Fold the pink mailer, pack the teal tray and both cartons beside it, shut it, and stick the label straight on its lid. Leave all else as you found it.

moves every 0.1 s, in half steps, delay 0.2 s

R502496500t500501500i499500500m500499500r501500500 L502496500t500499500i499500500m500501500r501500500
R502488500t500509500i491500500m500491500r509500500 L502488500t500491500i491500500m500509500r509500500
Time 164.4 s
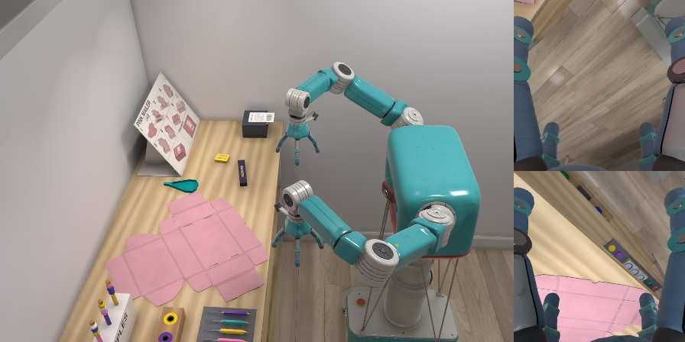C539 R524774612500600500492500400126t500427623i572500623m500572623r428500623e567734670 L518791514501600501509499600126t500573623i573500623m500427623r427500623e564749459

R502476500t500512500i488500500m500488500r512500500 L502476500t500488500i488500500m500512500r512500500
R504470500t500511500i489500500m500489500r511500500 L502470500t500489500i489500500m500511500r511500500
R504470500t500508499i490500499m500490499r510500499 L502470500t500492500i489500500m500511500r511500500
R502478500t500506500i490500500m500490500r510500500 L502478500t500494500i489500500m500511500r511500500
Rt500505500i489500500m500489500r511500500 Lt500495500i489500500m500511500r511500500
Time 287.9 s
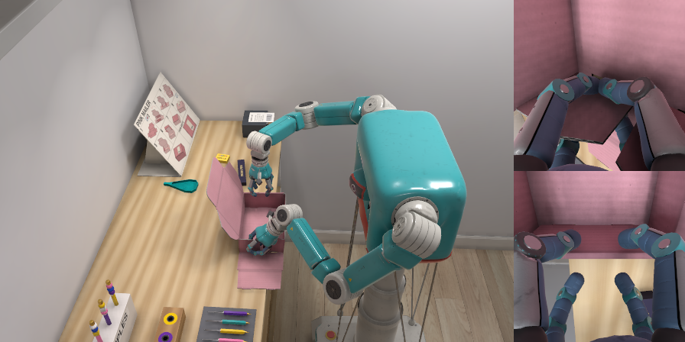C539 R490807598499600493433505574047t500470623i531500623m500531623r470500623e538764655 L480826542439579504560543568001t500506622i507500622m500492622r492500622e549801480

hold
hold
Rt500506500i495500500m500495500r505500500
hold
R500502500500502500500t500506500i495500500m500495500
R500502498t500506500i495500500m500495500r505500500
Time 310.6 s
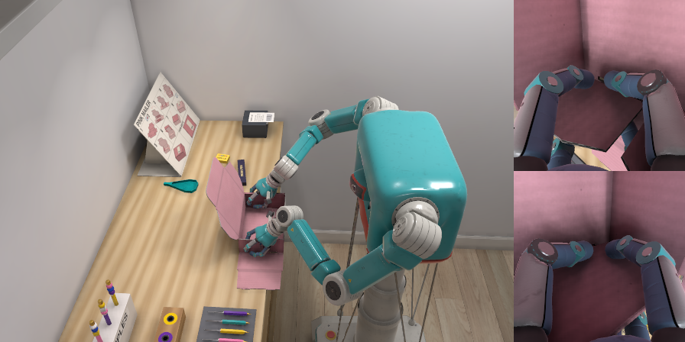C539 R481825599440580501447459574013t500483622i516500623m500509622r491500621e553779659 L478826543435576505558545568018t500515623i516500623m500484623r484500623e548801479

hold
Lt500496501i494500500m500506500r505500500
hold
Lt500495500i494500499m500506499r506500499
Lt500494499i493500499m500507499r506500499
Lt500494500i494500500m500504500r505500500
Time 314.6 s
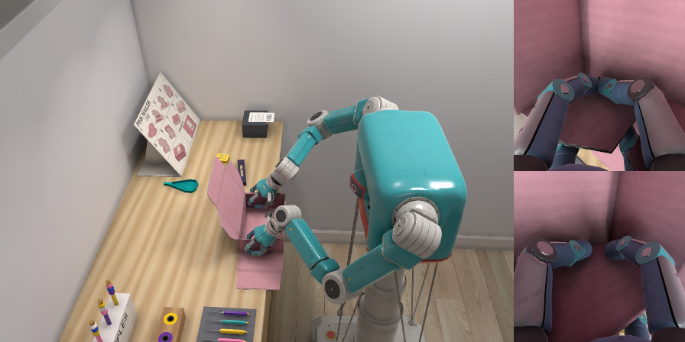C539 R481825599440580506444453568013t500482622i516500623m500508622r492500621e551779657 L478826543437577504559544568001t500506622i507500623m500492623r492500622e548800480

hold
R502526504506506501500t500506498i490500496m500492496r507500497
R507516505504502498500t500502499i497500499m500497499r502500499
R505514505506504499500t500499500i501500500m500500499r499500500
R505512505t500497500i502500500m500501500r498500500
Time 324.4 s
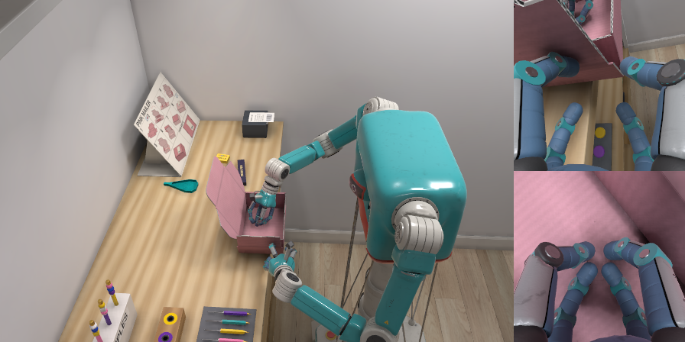C539 R485827575462584462491537592014t500485623i515500623m500512622r488500622e556793645 L501814526492539592587459525052t500533623i532500623m500467623r467500623e566804440

L440490537495492472500
Rr473500507 L448490538495492474500
R502524502m500526507 L466490534486496484500i499500500
Rr472500507 L483490530477500493500i498500500
Rm500527507r471500507 L495496529470500498500t500501501
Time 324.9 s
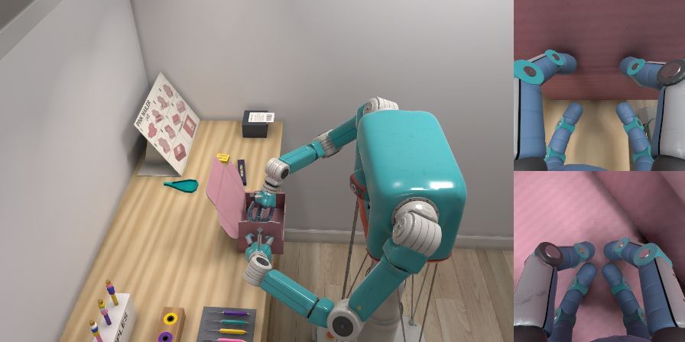C539 R484827575462584462491537592014t500485623i515500623m500513622r488500622e556793645 L486812536502544590575440528051t500532623i535500624m500467623r467500623e545797451

R502524504 L499506528466498500500t500502502i499500500
R502524504m500527507r471500507 L501512522464498502500t500503502
L502516516464500502500
L501518512464500502500t500501500
R504526504 L499518510464500502500t500499499
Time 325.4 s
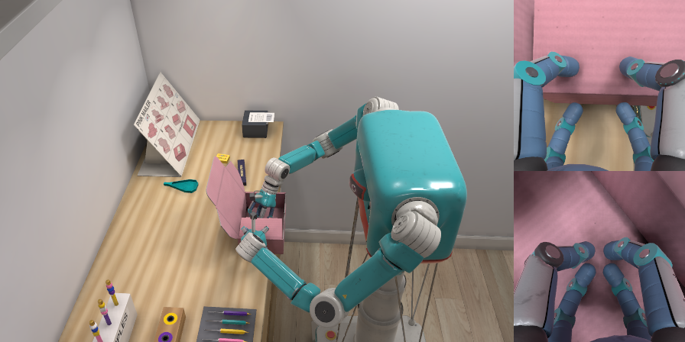C539 R484826575461584462491538592016t500485623i515500623m500514623r486500623e556793645 L484812542504566575573447543052t500533624i532500623m500467623r467500623e535789455

R504524504 L499516508462500502500
L499516506462500502500
L498518504464498500500i498500500
L500518502464498500500
L500516502464500502500i497500500
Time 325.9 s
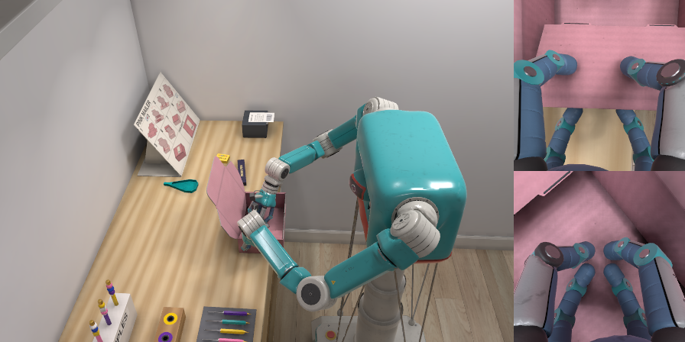C539 R484826575461584462491538592017t500485623i515500623m500515623r485500623e556793645 L484815544502587549574466558052t500533623i534500623m500467623r467500623e527782462

L498516502466500502500
L498512500478500501500i496500499
Rm500525506 L500506498
hold
hold
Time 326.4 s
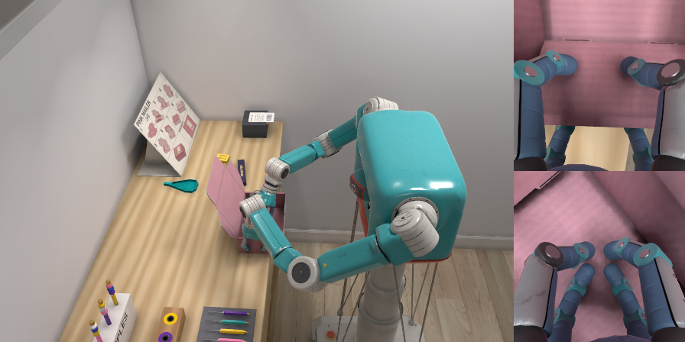C539 R484826575461584462491538592017t500485623i515500623m500515623r485500623e556793645 L484819545500598522574485565052t500533623i534500623m500467623r467500623e522775472

Rr474500506 Li495500499
Li498500500m500504500r505500500
Rm500524506 L496502496500504500500i499500500r506500500
L493502495502508500500m500504500r506500500
L493502493504506500500i501500500m500504500r506500500
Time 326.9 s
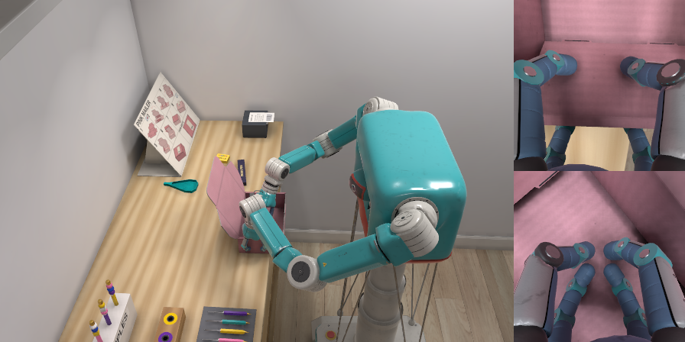C539 R484826575461584462491538592017t500485623i515500623m500515623r485500623e556793645 L484819545501598522575485565051t500533623i534500623m500469623r469500623e522775472

L495502493504502498500i501500500m500504500r506500500
L497500492t500499500m500504500r506500500
L497500492502500500500m500504501r506500500
L497500492504500500500m500504500r506500499
L499500492504500500500m500505500r501500499
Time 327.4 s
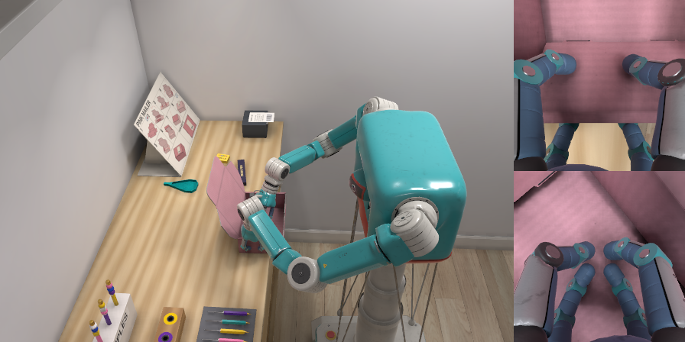C539 R484826575461584462491538592017t500485623i515500623m500515623r485500623e556793645 L483819544502597524577483562047t500535624i535500623m500475623r477500624e522775471

L499498492504500500500m500506500
Rm500524505r475500506 L497498492504502500500m500505500
L497498494504502500500m500505500
L499498494504500500500t500498499m500506500
L499500494504500500500
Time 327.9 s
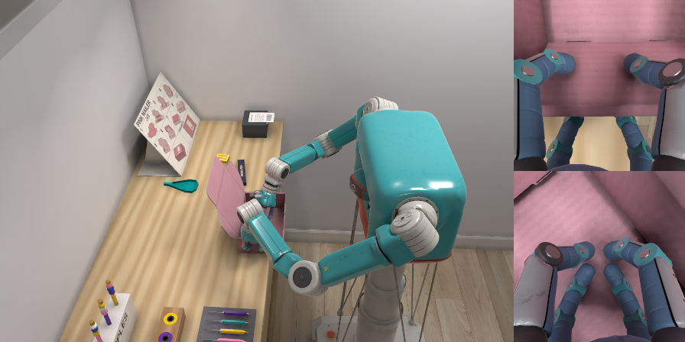C539 R484826575461584462491538592017t500485623i515500623m500515623r485500623e556793645 L483819543503596528577480561042t500536624i536500623m500481623r479500623e522776469

Rm500523506 L500500496504500500500t500492498i491500498m500508496r507500497
Lt500479493i473500490m500523485r524500487
Lt500468486i459500478m500535471r535500474
Rm500522506 Lt500471484i461500476m500536466r531500474
Lt500474486i464500478m500535468
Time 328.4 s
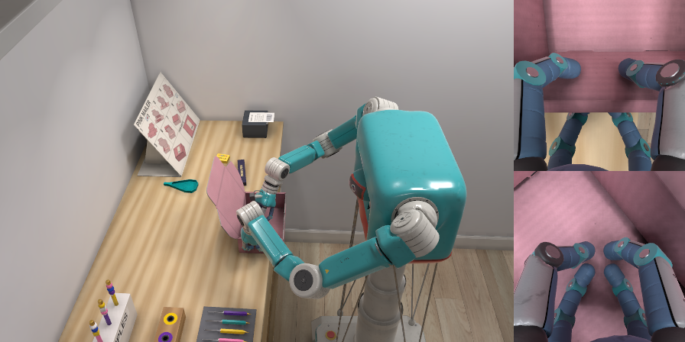C539 R484826575462584462491538592017t500485623i515500623m500516623r485500623e556793645 L483819542503595530576479561027t500529622i528500621m500488621r488500619e523777467

Lt500474486r529500476
Li464500477
Rr476500506 L500496500510502499500
L500494500524502497500
L500492500524500497500
Rm500521506 L500490502514500498500
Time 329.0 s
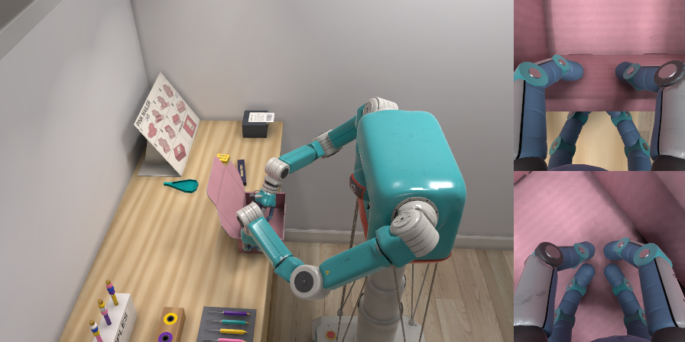C539 R484826575462584462491538592017t500485623i515500623m500515623r485500623e556793645 L483819542503594534577476560026t500528621i527500621m500488621r489500619e523778467

R504524504 L500490502508502499500
hold
L501490506t500480489i471500481m500530471r525500479
hold
Rm500521505
R505514507 L500492504500502500500
R506498513r477500506 L500496504488502501500
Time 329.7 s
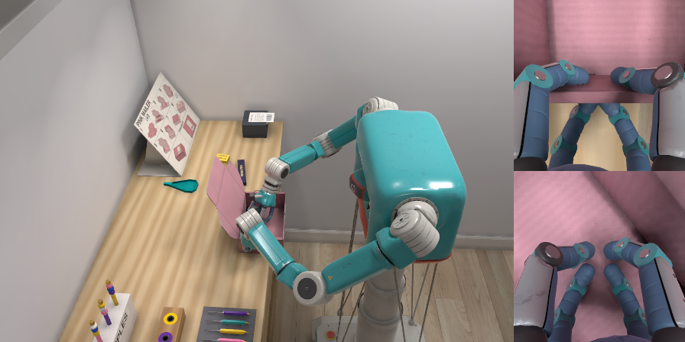C539 R484826575462584462491538592017t500485623i515500623m500515623r485500623e556793645 L483819541503592540576472558017t500522620i521500620m500492620r493500617e525780464

R506482519m500519505 L498500502480500502500
R507472521m500514504 L500502500476500503500m500529473
R506474515m500504501r491500501 L500502500474500503500t500484491i474500484m500526477r522500482
Rm500486497r505500499 L500504500474500503500i473500483m500527476r523500480
R500494502m500482495r517500496 L500504502474500503500t500484491i473500483m500528474r525500478
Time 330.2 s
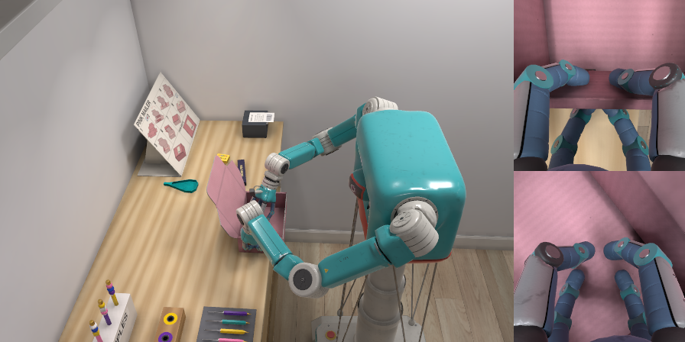C539 R485822578463585463492537593035t500485623i515500623m500533629r467500629e556791648 L483819542502597526577482562014t500520619i520500619m500493619r493500617e522776469

Rm500484495r519500495 L500504502472500501500
L500504500470498502500t500484491m500528473r524500479
R500498500r508500497 L500504498470498504500
R489498495 L489502493478498503500
R468498488 L468502484
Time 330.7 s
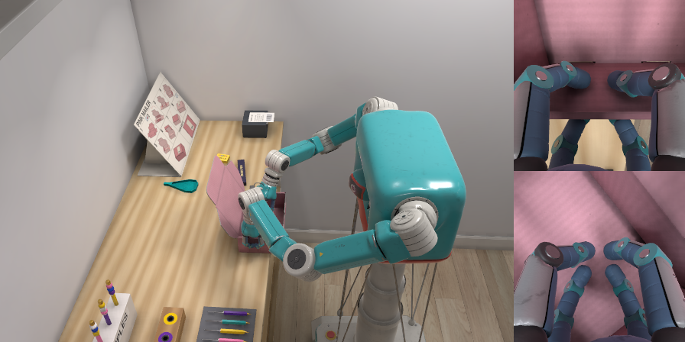C539 R486821579463585463492537593018t500485623i515500623m500516624r482500625e556791648 L483819543500600500577500563012t500519618i519500618m500494619r493500617e519770480

R453500481500502500500 L453500479496500500500
R449500480 L449498476
R453498481 L451498478
R455496481e465486474 L453496479
R468498486e474488483 L466496484500500500500
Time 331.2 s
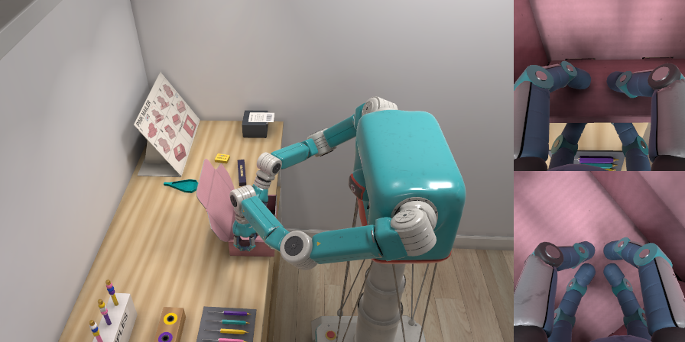C539 R477821575463585463493537593017t500485623i515500623m500515623r485500623e550790643 L474820539498600490577507563011t500518618i519500618m500493619r493500617e518764485

R485498496
hold
hold
Lt500491495i480500489m500523480r519500485
Lt500494497i484500492m500519485r515500489
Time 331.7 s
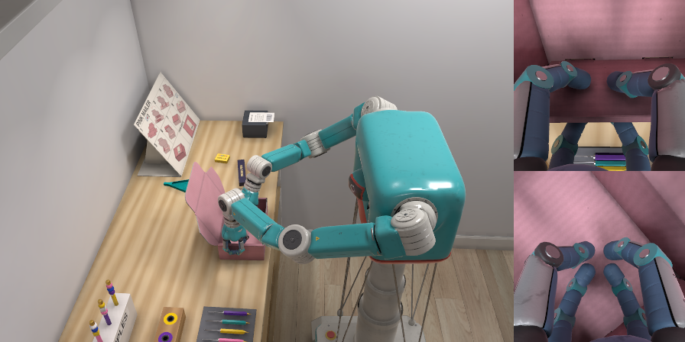C539 R469821573463585463493537593017t500485623i515500623m500515623r485500623e544787639 L467819536499600491577507563011t500518618i519500618m500493619r493500617e517761487

L502496500
L504496500t500492496i482500491m500521483r516500487
L504496500t500492497i484500492m500520484r515500488
Lt500493497m500519485r515500489
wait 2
Lt500496499i492500497m500510493r508500495
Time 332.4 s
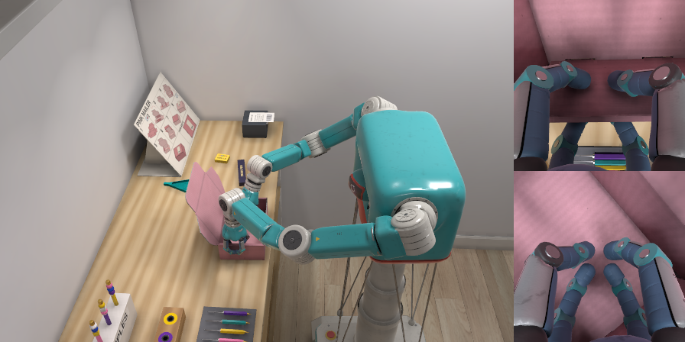C539 R469821573463585463493537593017t500485623i515500623m500515623r485500623e544787639 L467819536499600491577507563012t500519618i519500618m500493619r493500617e517761487

L502496500t500500501i499500500m500501500r501500500
Lt500501500i501500500m500499500r499500500
Lt500503500i503500500m500498500r497500500
Lt500504499i504500500m500497499r497500499
Lt500507502i507500502m500490501r489500502
Lt500510503i509500503m500479502r483500504
Lt500508504i507500503m500481503r484500504
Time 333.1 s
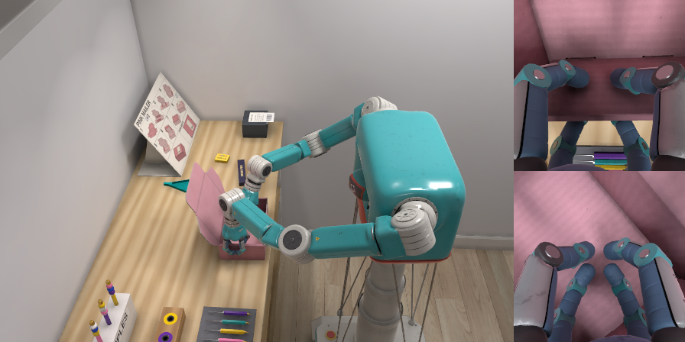C539 R469821573463585463493537593017t500485623i515500623m500515623r485500623e544787639 L467819536499600490577507563019t500522618i522500619m500490620r490500618e517761487

Lt500503502i503500502m500488502r488500503
Lt500499502
Li500500501m500498501r496500501
hold
hold
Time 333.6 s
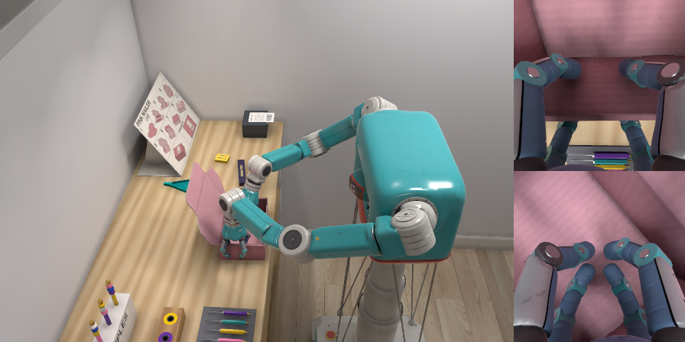C539 R469821573463585463493537593017t500485623i515500623m500515623r485500623e544787639 L467819536498600490577507563046t500531623i530500622m500471623r472500622e517761487

hold
L510484501510498499500t500501500
L516470502520496498500e492506453
L518458498520496498500
L516450498516498498500
R502498500 L514454500514498498500
L512462501512500499500
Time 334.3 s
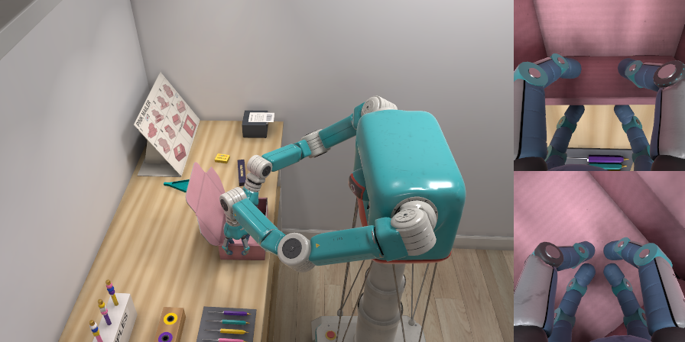C539 R469821572462585463493537593017t500485623i515500623m500515623r485500623e544787639 L470814536500600501576500565047t500531623i530500623m500470623r470500623e516762479

L508476499506500499500
hold
hold
hold
L502498500t500495500i496500500m500504500r503500500
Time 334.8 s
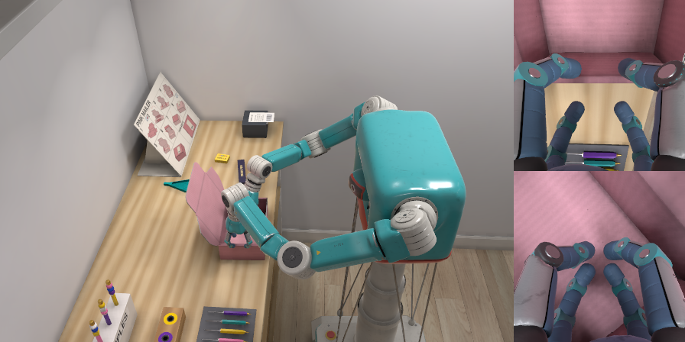C539 R469821572463585463493537593017t500485623i515500623m500515623r485500623e544787639 L472806536500600509575494565047t500531623i530500623m500470623r470500623e515762474

Lt500494500m500505500r504500500
L502500502500498500500i495500500m500505500
Lt500494500i495500500m500505500r504500500
L504500502502498500500t500494500i495500500m500505500r504500500
Lt500494500i495500500m500505500r504500500
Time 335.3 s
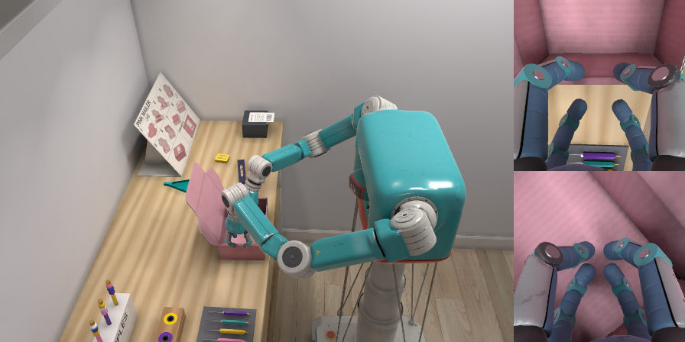C539 R469821572463585463493537593017t500485623i515500623m500515623r485500623e544787639 L472806536501600509575494566037t500525623i526500623m500474623r474500623e515762474

Lt500494500i495500500m500505500r504500500
L502498500500498500500t500494500i495500500m500505500r504500500
L502500502t500494500i495500500m500505500r504500500
Lt500494500i495500500m500505500r504500500
L504500502500498502500t500494500i495500500m500505500r504500500
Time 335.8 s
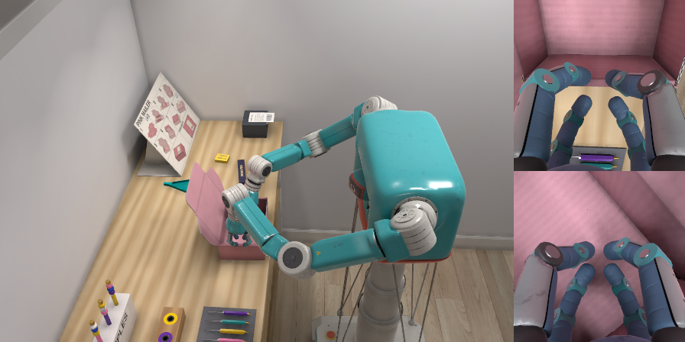C539 R469821572463585463493537593017t500485623i515500623m500515623r485500623e544787639 L472807536501600510574493567021t500515623i519500623m500481623r479500623e515763474

Lt500494500i495500500m500506500r504500500
L502500500502498500500t500494500i495500500m500506500r504500501
L502500500t500494500i495500500m500506500r504500501
L502504500i495500500m500506500r505500500
L502508500i494500499m500506499r506500499
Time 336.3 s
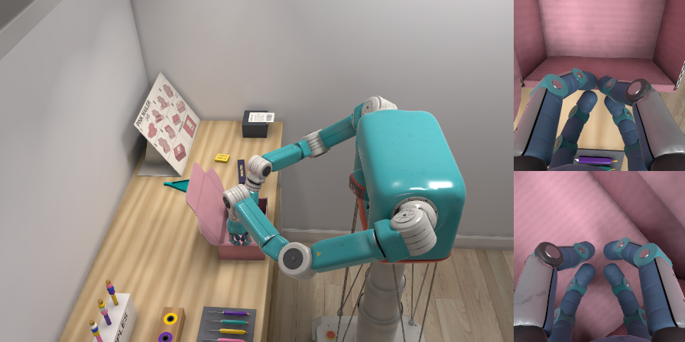C539 R469821572463585463493537593017t500485623i515500623m500515623r485500623e544787639 L472807537500599511573492568004t500506624i512500623m500489624r484500624e516763474

L502512500t500498499i494500499m500506499r506500499
L502512502i493500499r506500500
L504518502r505500500
L504524502r506500500
Lr506500500
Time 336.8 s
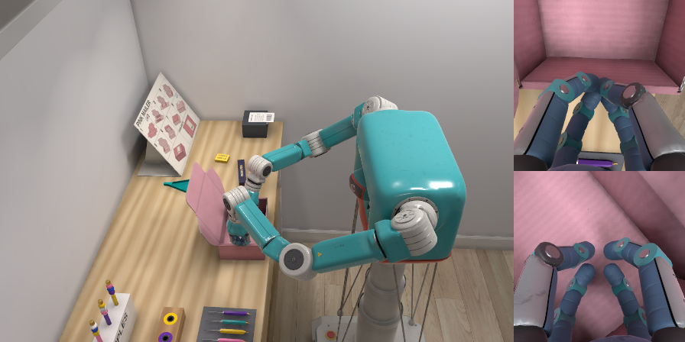C539 R470821572462585463492537593017t500485623i515500623m500515623r485500623e544787639 L472809537500599511573493568000t500505624i509500625m500494624r490500624e516764474

Lr506500500
Lt500495497i490500495m500506497r505500497
Lt500494496i489500494m500507496r506500496
L500524504t500494497
Lt500494497m500507497r506500497
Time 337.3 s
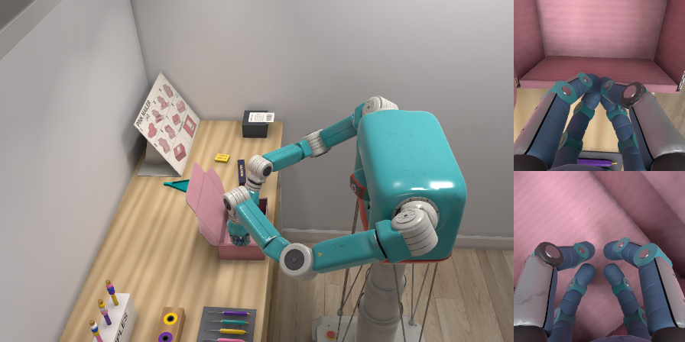C539 R470821572462585463492537593017t500485623i515500623m500515623r485500623e544787639 L472809536500599511573493568000t500505624i508500625m500494624r492500623e516764474

Li490500495
L502528504t500492496i486500493m500510495r510500496
L502530504
L502534504
hold
L502536502
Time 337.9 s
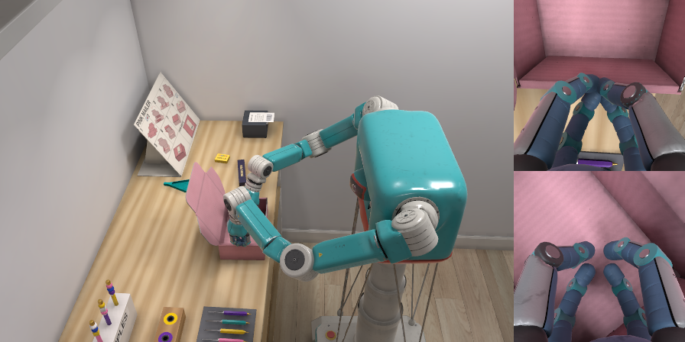C539 R470821572462585463492537593017t500485623i515500623m500515623r485500623e544787639 L472809537499599511573493568000t500505624i508500625m500495623r492500623e516764474

hold
hold
L504514502
L512492501
L540476499
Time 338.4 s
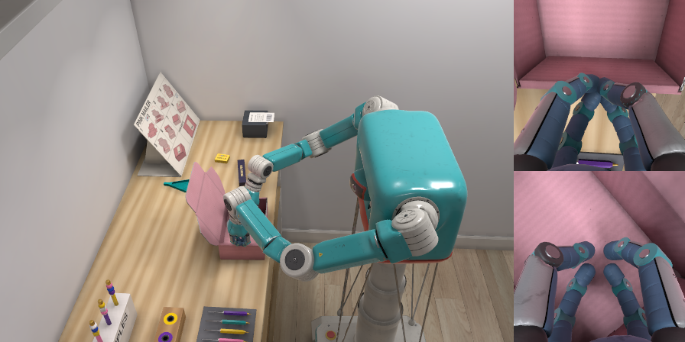C539 R470821572462585463492537593017t500485623i515500623m500515623r485500623e544787639 L472809537499599511573493568000t500505624i508500625m500495623r492500623e516764474

L568462496t500491495i485500492m500512494r511500494
L580460493t500490494i484500491m500513493r512500493e506512463
L576466493t500489494i482500490m500514492r514500492e498494462
L562474493t500488493i481500489m500515491r515500491e494484466
R502498500 L546478495i480500488m500516490r516500491e493482477
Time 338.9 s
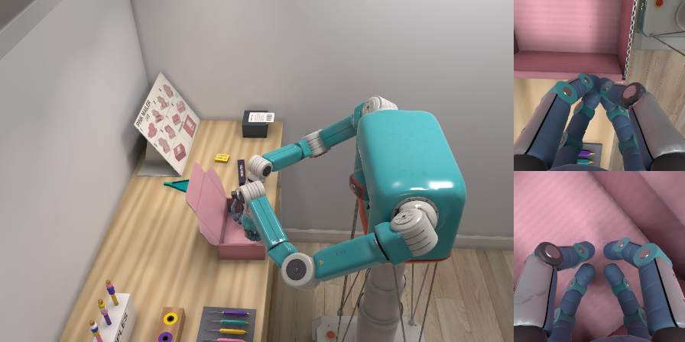C539 R469821572462585463493537593017t500485623i515500623m500515623r485500623e544787639 L487802536500599511573493568000t500505624i508500625m500495624r492500623e517767468

L528486497t500490494i483500490m500513492r513500493e494488487
Lt500495497i491500495m500506497r505500497
hold
Lt500495497i491500495
hold
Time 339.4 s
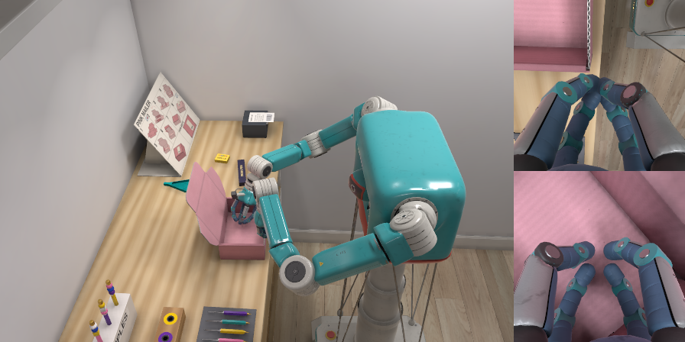C539 R469821572463585463493537593017t500485623i515500623m500515623r485500623e544787639 L495798535500599511573493568000t500505624i508500625m500495624r491500624e516764462

L504500502502502500500i491500495
L510504503505508495500
L519508506511514493500t500495497e513524494
L527512507517520490500e521538491
L535514508523528487500e527550489
L539516509531532486500e535558486
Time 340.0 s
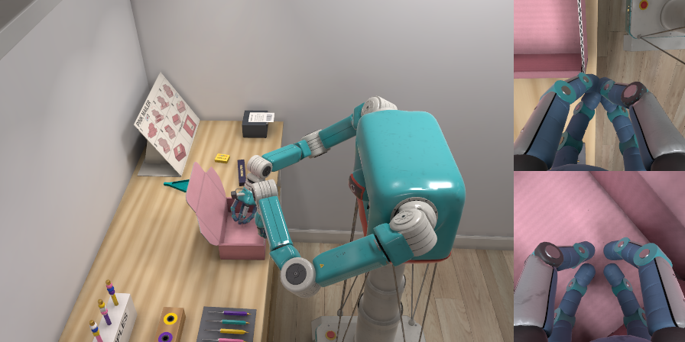C539 R469821573463585463493537593017t500485623i515500623m500515623r485500623e544787639 L496800535504599515576487563000t500505624i508500625m500495624r491500623e517766461

L543514509537534490500m500506496e544564483
L545512505543536493500e554570482
L544510501550536494500e564574480
L540506495552532500500i492500496m500506497e574572481
L535504488555526506500e582568480
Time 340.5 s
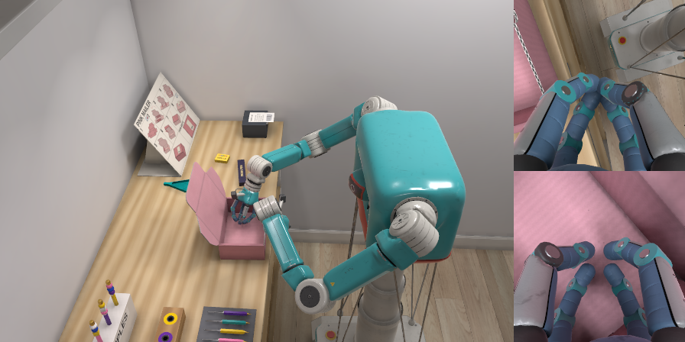C539 R469821572463585463493537593017t500485623i515500623m500515623r485500623e544787639 L507804538522588541589464530000t500505624i508500625m500494623r491500623e528783457

L532504480556522512500t500496497e590566481
L527504473554516518500e593560483
L522502467551510524500e595550485
L518504462545504527500e597542489
L517504456540498528500e596534491
